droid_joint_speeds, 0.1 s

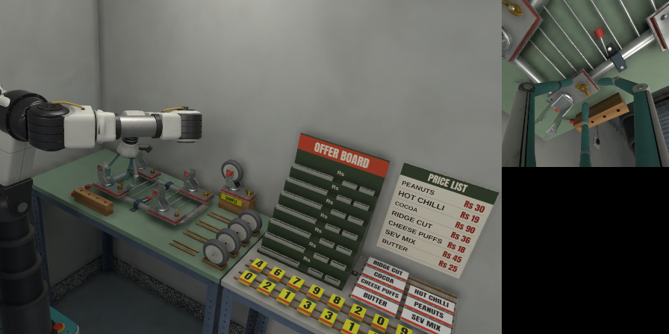R joints 87 35 -107 99 -91 63 43, 465 -25 85, -1 18 -98, -93 -36 -5, 60, tips 0 -36 199, 31 18 199, -32 18 199. Torso joints 424. Base. Camera -636 -1120 981, 81 39 -45, 49 -86 13

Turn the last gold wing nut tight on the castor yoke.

[-0.08, 0.19, 0.03, 0.04, 0.07, -0.19, -2.12, 0.66, 0.000, 0.000, 0.000, 0.000, 0.000, 0.000, 0.000, 0.000, 0.000, -0.003, 0.000, 0.000, 0.00]
